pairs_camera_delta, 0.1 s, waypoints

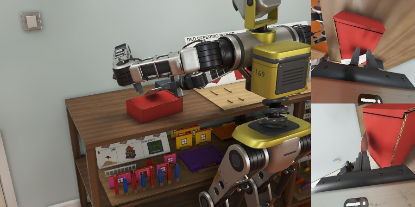R 35 -78 1692, -73 11 67, 23 97 10, 0. L -76 -64 1692, 33 78 53, -54 -30 78, 20. Base. Camera 718, -4 -92 -38

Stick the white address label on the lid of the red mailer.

R: position x=+1 y=-1 z=+1 grip=-1 | L: position x=+0 y=+0 z=+0 | base forward=+0 left=+0 turn_left=+0.0
